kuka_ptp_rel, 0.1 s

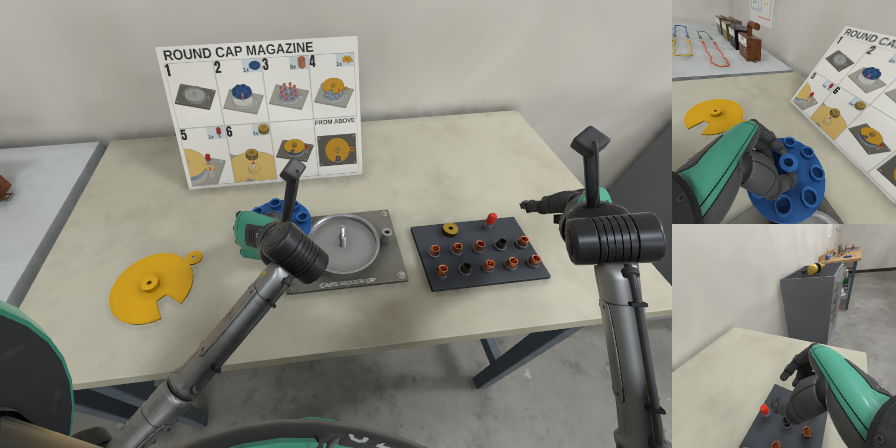R joints 4 13 -8 124 -13 -74 88, 522 -225 144, 61 35 -71, 49 -87 0, 14, tips 15 26 124, 15 67 125, 6 43 75, -10 40 66, -21 39 60. L joints -4 13 -25 124 -43 -95 128, 433 223 82, 72 0 -70, 6 -100 6, 13, tips 15 -27 124, 15 -65 126, 7 -44 66, -10 -41 59, -21 -40 53. Torso joints 341. Base. Head 13 49. Camera 93 19 533, 61 15 -77, 23 -97 -1

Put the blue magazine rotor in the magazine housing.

R: PTP_REL {A1 -0.06, A2 0.00, A3 -0.01, A4 -0.01, A5 -0.03, A6 0.05, A7 0.03}
R: GRIP(14.3)
L: PTP_REL {A1 2.55, A2 -2.67, A3 -3.09, A4 -1.51, A5 -2.84, A6 -2.83, A7 -0.86}
L: GRIP(0.0)
